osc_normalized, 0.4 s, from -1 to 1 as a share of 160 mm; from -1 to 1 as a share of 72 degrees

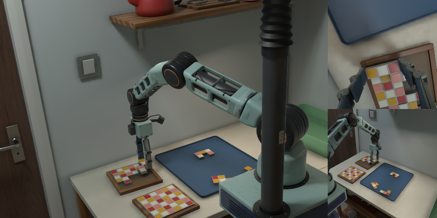R 664 131 49, 0 0 -100, -100 8 0, 73. Base. Camera -731 742 882, 82 -42 -38, -48 -87 -8

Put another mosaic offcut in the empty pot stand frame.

[-0.004, 0.002, -0.064, 0.000, 0.000, 0.000, 0.08, 0.000, 0.000, 0.000]
